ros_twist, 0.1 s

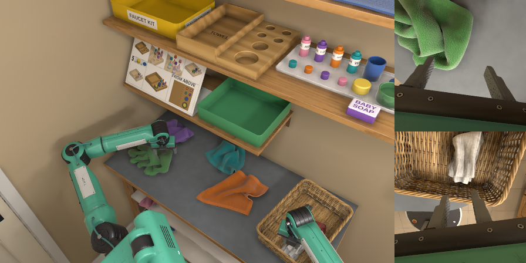R 501 -276 142, 8 1 -100, 18 -98 0, 37. L 569 434 132, 20 16 -97, 63 -78 0, 84. Base. Camera -155 -385 1362, 54 45 -71, 61 -79 -4

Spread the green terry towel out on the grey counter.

right_twist: {linear: {x: 0.000, y: 0.000, z: 0.000}, angular: {x: 0.00, y: 0.00, z: 0.00}}
right_gripper: {position: 0.037}
left_twist: {linear: {x: 0.042, y: 0.066, z: -0.103}, angular: {x: -0.09, y: 0.14, z: -0.33}}
left_gripper: {position: 0.084}
cmd_vel: {linear: {x: 0.000, y: 0.000}, angular: {z: 0.00}}
